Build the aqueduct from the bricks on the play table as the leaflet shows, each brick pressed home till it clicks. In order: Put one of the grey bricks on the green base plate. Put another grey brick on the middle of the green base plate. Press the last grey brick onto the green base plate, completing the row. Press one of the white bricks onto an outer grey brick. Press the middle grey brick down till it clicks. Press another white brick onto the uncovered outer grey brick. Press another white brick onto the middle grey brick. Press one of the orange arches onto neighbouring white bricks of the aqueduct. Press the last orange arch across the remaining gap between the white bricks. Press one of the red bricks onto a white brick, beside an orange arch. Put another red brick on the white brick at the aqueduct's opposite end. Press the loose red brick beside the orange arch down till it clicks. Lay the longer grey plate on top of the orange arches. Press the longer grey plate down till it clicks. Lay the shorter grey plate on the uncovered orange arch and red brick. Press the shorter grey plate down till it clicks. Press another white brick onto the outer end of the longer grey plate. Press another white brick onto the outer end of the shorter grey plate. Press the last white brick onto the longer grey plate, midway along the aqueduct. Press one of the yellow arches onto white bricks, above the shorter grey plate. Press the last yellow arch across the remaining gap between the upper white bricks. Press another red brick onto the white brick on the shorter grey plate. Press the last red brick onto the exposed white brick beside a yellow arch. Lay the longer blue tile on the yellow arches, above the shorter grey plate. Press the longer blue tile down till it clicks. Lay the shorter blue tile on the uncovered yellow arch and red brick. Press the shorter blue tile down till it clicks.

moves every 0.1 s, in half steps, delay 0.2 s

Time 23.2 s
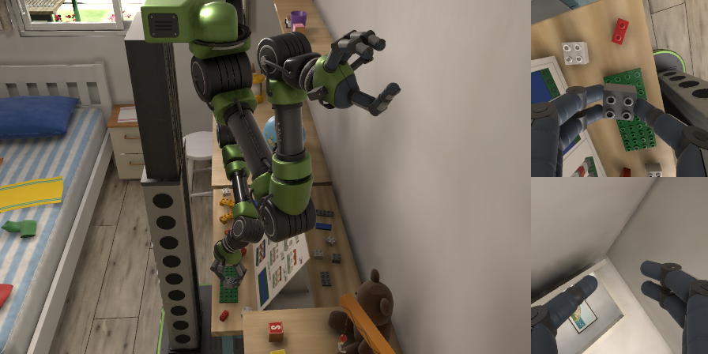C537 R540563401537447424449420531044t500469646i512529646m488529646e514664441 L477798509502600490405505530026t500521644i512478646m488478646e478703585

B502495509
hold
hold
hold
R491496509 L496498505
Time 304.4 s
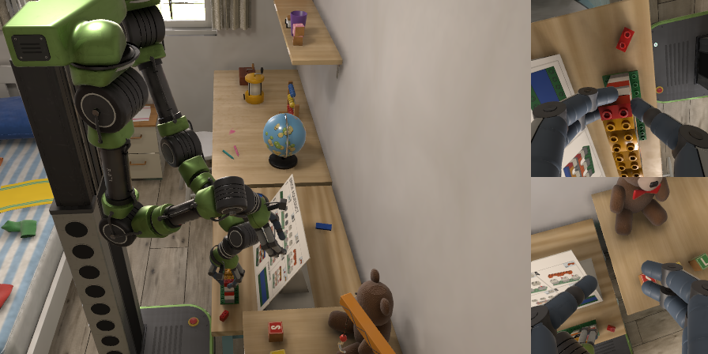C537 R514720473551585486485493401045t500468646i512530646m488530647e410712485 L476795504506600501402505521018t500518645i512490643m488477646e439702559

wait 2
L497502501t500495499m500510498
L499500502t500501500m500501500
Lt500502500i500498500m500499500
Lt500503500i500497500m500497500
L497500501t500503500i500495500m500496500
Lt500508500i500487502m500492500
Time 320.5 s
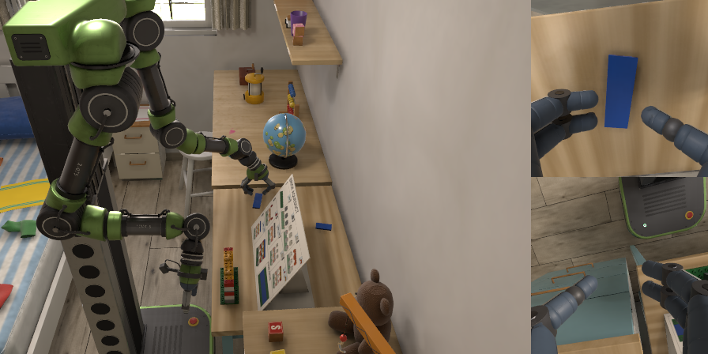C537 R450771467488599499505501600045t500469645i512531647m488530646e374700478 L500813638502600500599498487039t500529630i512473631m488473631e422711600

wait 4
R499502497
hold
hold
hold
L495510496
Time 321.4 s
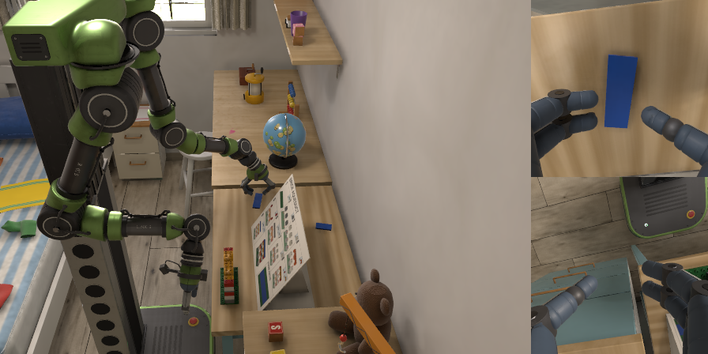C537 R451772466488599499506502600045t500469645i512531647m488530646e374701479 L500813638502600500599498487039t500529630i512473631m488473631e422711599

L494522493
L495532491
L498534495501500498500
L499532497
L498528499
L498520499
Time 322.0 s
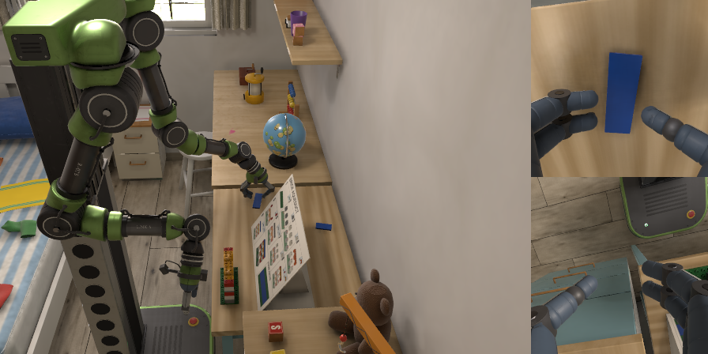C537 R451772466488599499506502600045t500469645i512531647m488530646e374701479 L500817637502600500599498487039t500529630i512473631m488473631e424711601

L498514499
L498508499
hold
hold
Lt500496500i500505500m500504500
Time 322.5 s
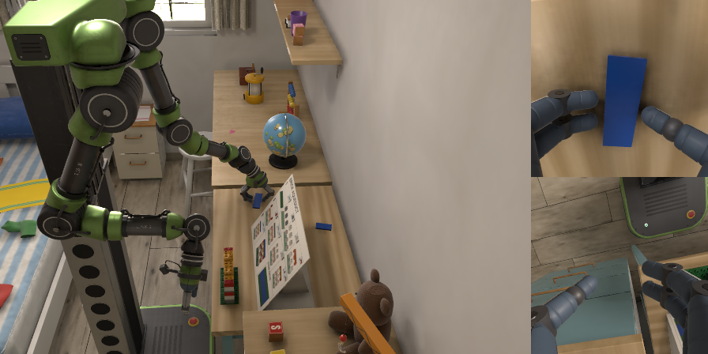C537 R451772466488599499506502600045t500469645i512531647m488530646e374701479 L500822637503600500599498487039t500529630i512473631m488473631e427710603

Lt500495500m500505500
Lt500495500i500505500m500505500
Lt500495500i500505500m500505500
Lt500495500i500505500m500505500
Lt500495500i500505500m500505500
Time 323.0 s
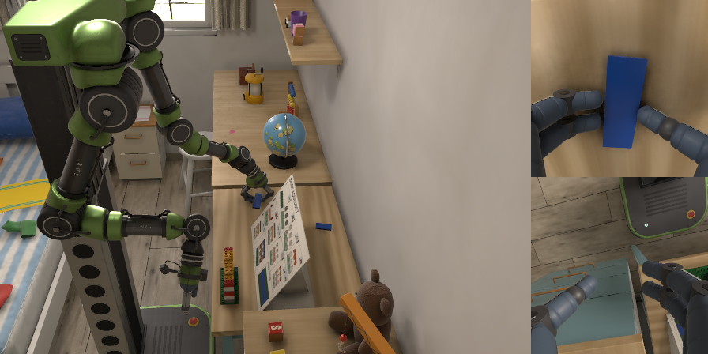C537 R451772466488599499506502600045t500469645i512531647m488530646e374701479 L500822637503600500599498487030t500524630i512477631m488477630e427710603

Lt500499499i500501499m500501500
Lt500497497i500502498m500502498
hold
Lt500496499i500503499m500503499
Lt500497500
hold
Lt500498499i500503499m500503499
Lt500497499i500504499
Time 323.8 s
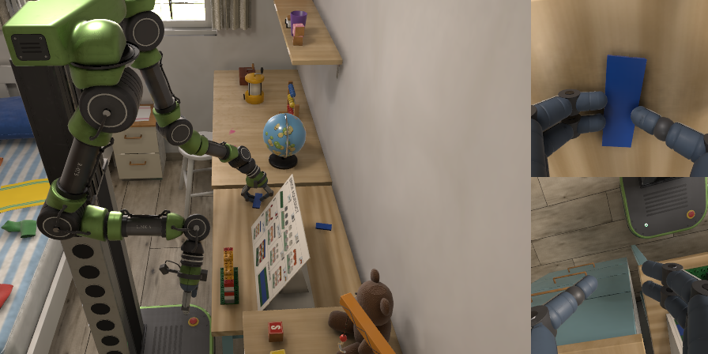C537 R451772466488599499506502600045t500469645i512531647m488530646e374701479 L500822637503600500599497487021t500519628i512481630m488480630e427710603

L498502499
L498498499
L498494499
L498486499
L498478499
L497464497
L497448492500504500500
L490438469500522500500
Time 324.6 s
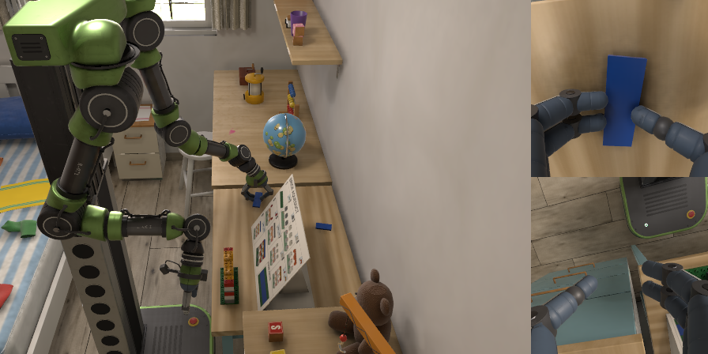C537 R451772466488599499506502600045t500469645i512531647m488530646e374701479 L500820637503600500599497487021t500519629i512481631m488481630e425711602

L479434434500548500500
L468440403500570500500
L463448385500584500500
L466458389498582499500
L471466402498572499500
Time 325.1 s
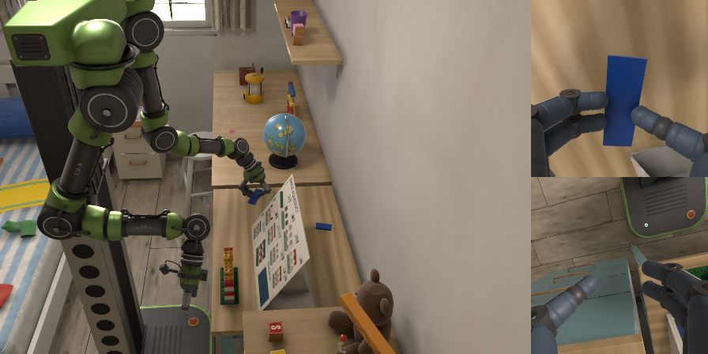C537 R451772466488599499506502600045t500469645i512531647m488530646e374701479 L496808627502600500592498461021t500519629i512481631m488481630e415712595

L476472411498564499500
L478474412498564499500
L478476410498564499500
L480478412497560501500
L481478413497558501500
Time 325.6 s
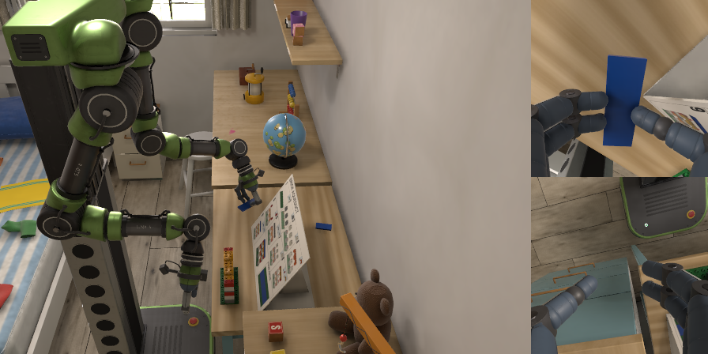C537 R451772466488599499506502600045t500469645i512531647m488530646e374701479 L491802609502600499566498425021t500519629i512481631m488481630e406712590

L484478412497560501500
L482476401498568499500
L480474386498580499500
L478472370497590501500
L478470357497598501500
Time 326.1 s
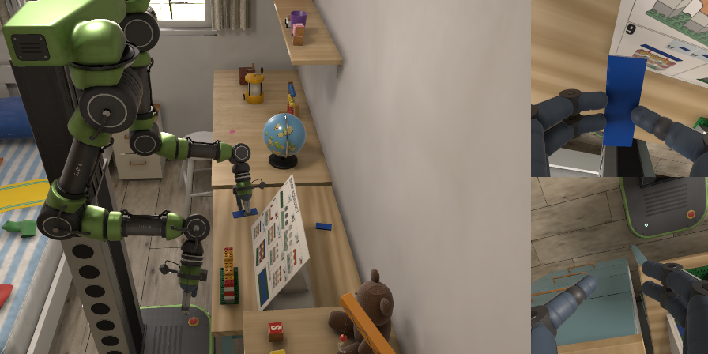C537 R451772466488599499506502600045t500469645i512531647m488530646e374701479 L487797588501600498522497402021t500519629i512481631m488481630e403712590

L478470351497602501500
L478470346496604500500
L479472344497606503500
L480476343497606503500
L480478343497606503500
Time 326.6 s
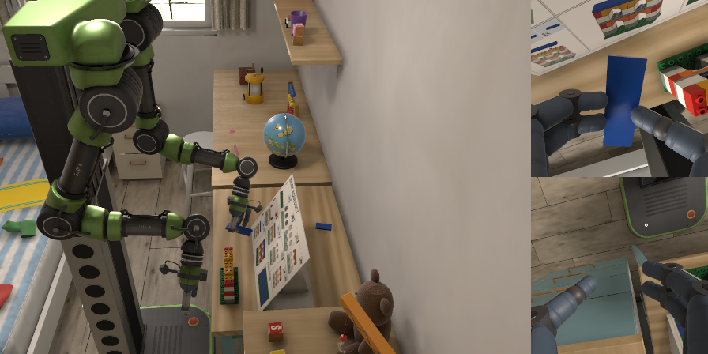C537 R451772466488599499506502600045t500469645i512531647m488530646e374701479 L483791559499600497454497411021t500519629i512481631m488481630e409712592

L478480342497606503500
L478486351497600503500
L481498365498590504500
L484512392499570502500
L488526427499548502500
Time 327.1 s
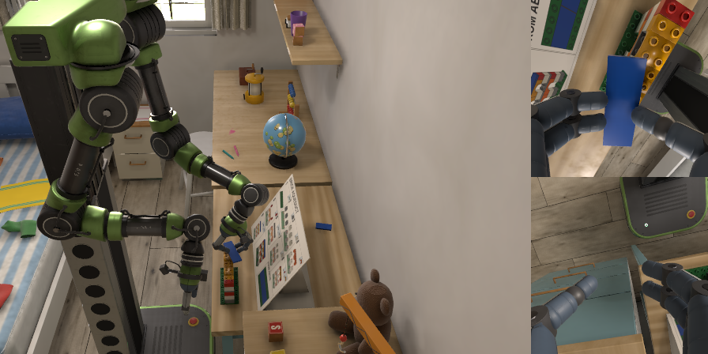C537 R451772466488599499506502600045t500469645i512531647m488530646e374701479 L479787530496600498409495460021t500519629i512481631m488481630e426711582

L492528459497526501500
hold
hold
hold
L499500502500500500500
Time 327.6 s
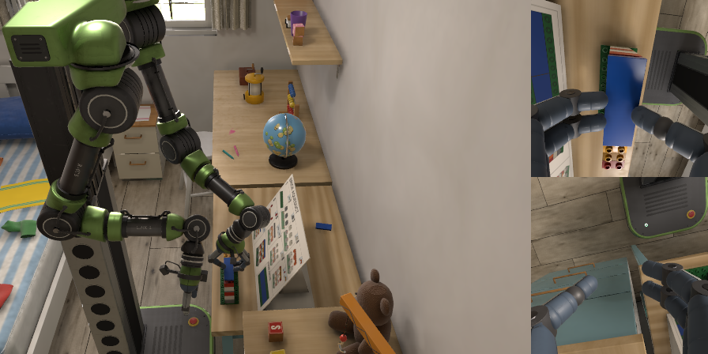C537 R451772466488599499506502600045t500469645i512531647m488530646e374701479 L477791515494600499400494493021t500519629i512481631m488481630e437706570

hold
hold
L497504501t500496498m500502500
R499498502 L497508501501500498500
L497508501
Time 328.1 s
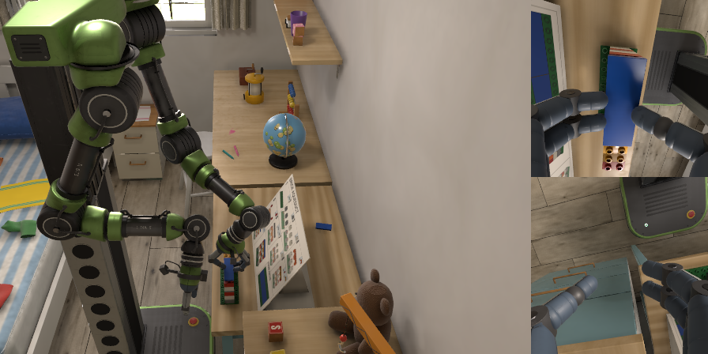C537 R451772466488599499506502600045t500469645i512531647m488530646e374701479 L477792515494600499400494493021t500519629i512481631m488481630e437706569

L497506501
L497506501
L497508501
L499508502
L499508502
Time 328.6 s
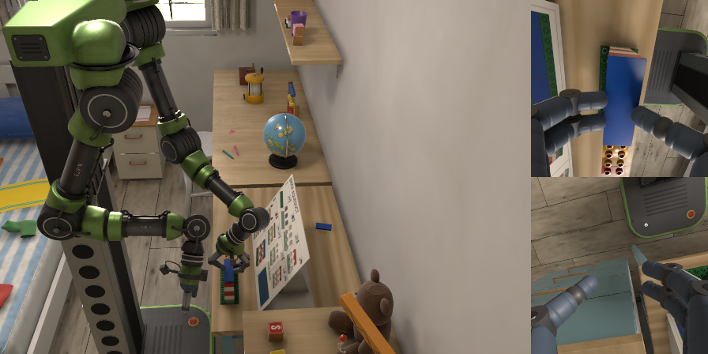C537 R451772466488599499506502600045t500469645i512531647m488530646e374701479 L477793515495600499400495493021t500519629i512481631m488481631e437706569

hold
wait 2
L497500501
L497494501
L497494501498500499500
L499496502496500500500
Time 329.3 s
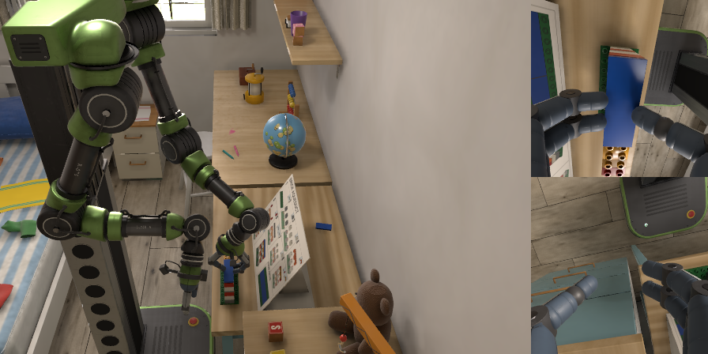C537 R451772466488599499506502600045t500469645i512531647m488530646e374701479 L477794515495600499400495493021t500520628i512481630m488481630e438705569

L498500504
L498504504
L499506502
L497508501
hold
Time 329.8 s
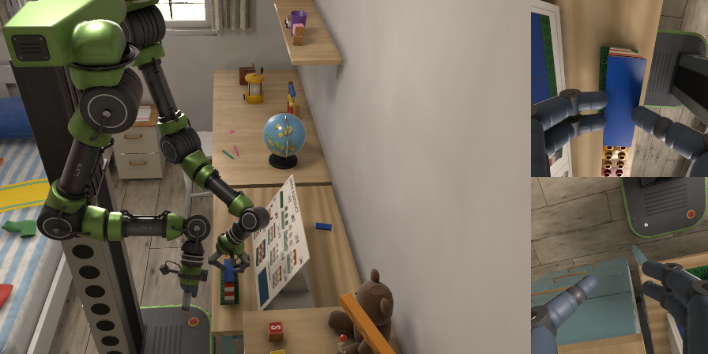C537 R451771466488599499506502600045t500469645i512531647m488530646e374701479 L477793515495600497400494493021t500519628i512481631m488481631e437706569

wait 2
L497504501
L498500499
L498494499
L498490499
L499488502
hold
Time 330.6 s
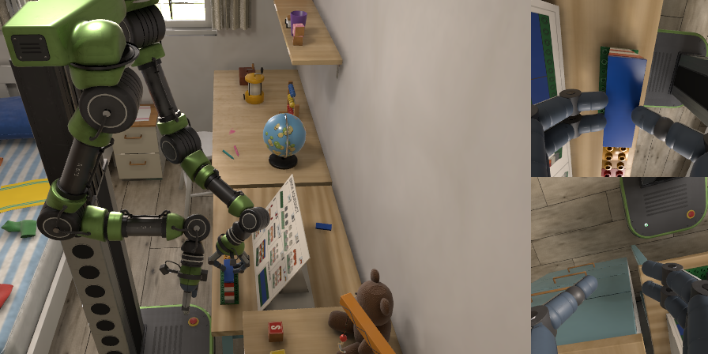C537 R451772466488599499506502600045t500469645i512531647m488530646e374701479 L477794515495600498400494493021t500519628i512481631m488481630e437706569

hold
hold
hold
L497498501503500497500
L497500503504500495500
L497500503504500495500
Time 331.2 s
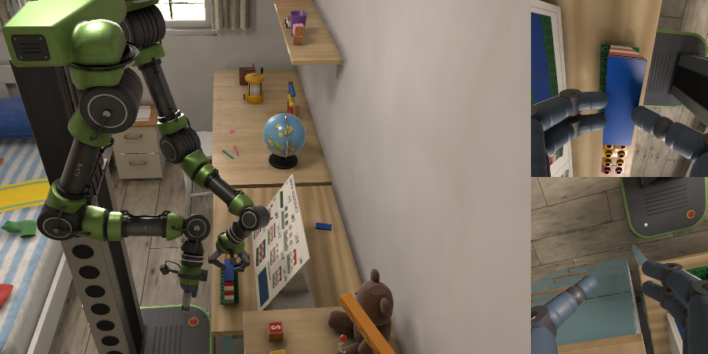C537 R451771466488599499506502600045t500469645i512531647m488530646e374701479 L477792515495600497400494493021t500519628i512481631m488481631e437706570

L498502504
L498504504
L498508504
L499508502
L497508501
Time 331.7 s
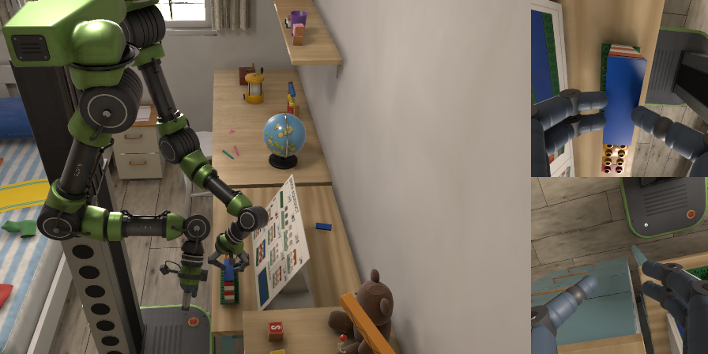C537 R451771466488599499506502600045t500469645i512531647m488530646e374701479 L477793515497600500400497493021t500519628i512481631m488481631e436706570

hold
L497504501
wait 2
L497502501t500491496i500507497m500506497
L498500499m500507497
Lt500497499i500502499m500502499
Lt500501500i500499500m500499500
Lt500503500i500498500m500498500
L499500502t500504500i500496500m500496500
Lt500505500i500495500m500495500
